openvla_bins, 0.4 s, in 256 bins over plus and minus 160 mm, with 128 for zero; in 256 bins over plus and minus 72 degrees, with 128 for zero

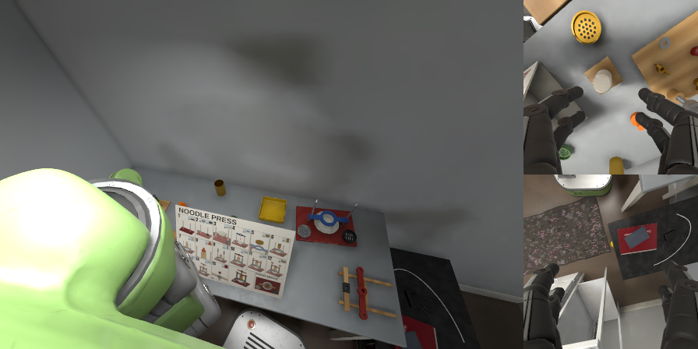R 577 534 352, 0 64 77, 46 -68 57, 126, tips 18 -74 147, 18 74 147, -18 74 147, -18 -74 147. L -419 186 813, 0 63 77, -68 -57 47, 70, tips 18 43 147, 18 -43 146, -18 -43 147, -18 43 147. Base. Head 28 50. Camera 875, 0 -64 -77

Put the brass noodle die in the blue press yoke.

128 128 128 128 128 128 255 128 128 128 128 128 128 128 128 128 128 128 128 99 196 107 128 124 124 142 128 128 128 128 128 128 128 128 128 128 128 128 128 128 128 128 128
